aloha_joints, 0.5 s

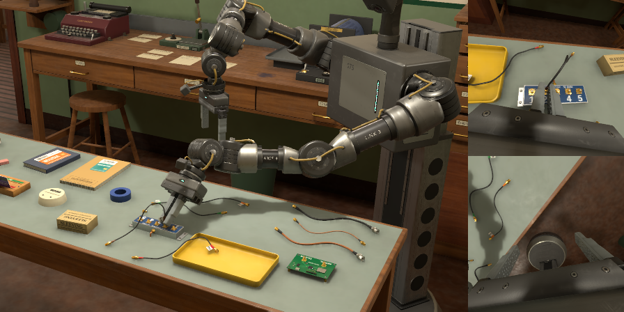R joints 116 11 -110 81 -80 27 158, 576 -124 152, 0 0 -100, 0 -100 0, 110. L joints 62 -9 -35 40 31 -67 26, 831 140 39, 67 31 -68, 42 -91 0, 7. Torso joints 612. Camera 1332 1505 849, -42 -82 -40, -89 45 2
[1.090, -0.163, -0.619, 0.691, 0.535, -1.174, 0.450, 0.07, 2.019, 0.192, -1.917, 1.410, -1.395, 0.474, 2.754, 1.00, 0.612]

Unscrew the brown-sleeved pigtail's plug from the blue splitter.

[1.164, -0.213, -0.665, 0.525, 0.553, -1.178, 0.594, 0.00, 2.020, 0.194, -1.914, 1.415, -1.395, 0.472, 2.758, 1.00, 0.612]
